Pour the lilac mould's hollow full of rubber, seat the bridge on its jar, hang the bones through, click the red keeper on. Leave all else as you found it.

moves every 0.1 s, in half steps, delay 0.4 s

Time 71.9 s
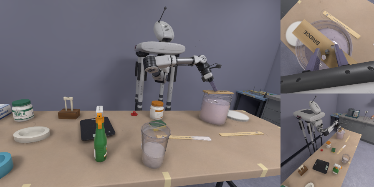C516 R636549465551581471451500413036e518510464

R472446500500506500500
R450452494500514500500
R419472480500524500500
R396496470500532500500
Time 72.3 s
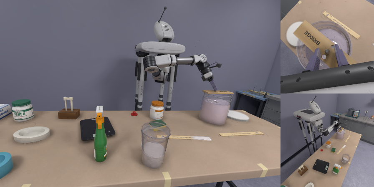C516 R635546465551581472451500413036e518509464

R384510466502536499500
R384514466500536500500e413524558
R384514466501536502500e418526560
R384514466501536502500
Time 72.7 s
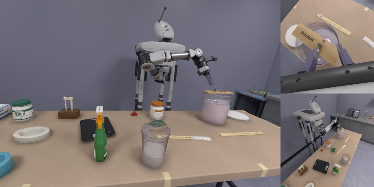C516 R623538462547581465441499419050e510506470

R384512466501538502500
R382512467500538500500
R382512469500536500500
R381512471501536502500
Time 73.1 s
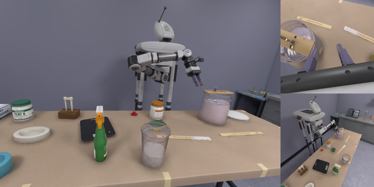C516 R599541455537581455423500437050e492511481

R382512473501538502500
R381512476500538500500
R379512477500538500500
R380512478501536502500
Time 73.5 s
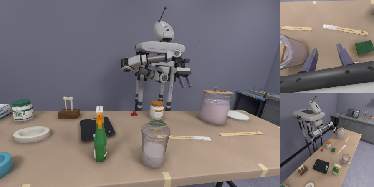C516 R575543449524581447409500459050e477517497

R379512481501536502500
R380510485500536500500
R379510487500538500500
R378510490499538503500
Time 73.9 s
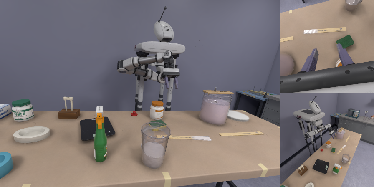C516 R551546443510582443401501484050e468522513

R379512494501538502500
R378512496500538500500
R379512498500538500500
R379510503498536501500
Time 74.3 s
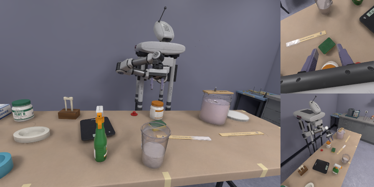C516 R526548440495582443401500510050e464526528

R379510504500536500500
R378510507500538500500e499516530
R379512509501538502500e499512526
R381512508501536502500e501504523
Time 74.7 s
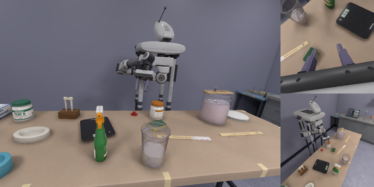C516 R501551439480582446407500536050e462528539

R381510510500536500500
R381510510498538501500
R380510511498538501500
R379510509501536502500
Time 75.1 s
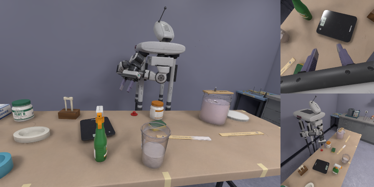C516 R476553441467582454419500559050e462531546

R381510510501536502500
R383510509500536500500
R383510509498538501500
R381508508498538501500
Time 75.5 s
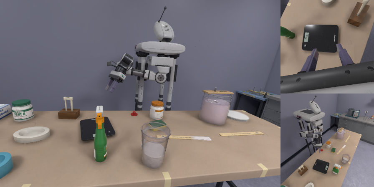C516 R451555443456582464437501578050e462531549

R383510509500536500500
R385510509500536500500
R387510508501536502500
R395508507499534503500
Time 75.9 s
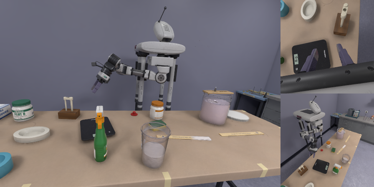C516 R427558445448582477459500591050e462531547

R414508506498526501500
R439504503498518501500
R468502500501510502500
R490500497501504502500
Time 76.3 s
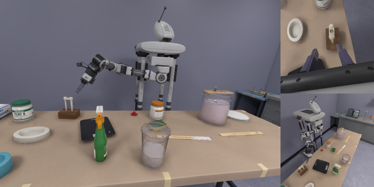C516 R403560447444582491484499599050e462530538

hold
R500498500
hold
hold
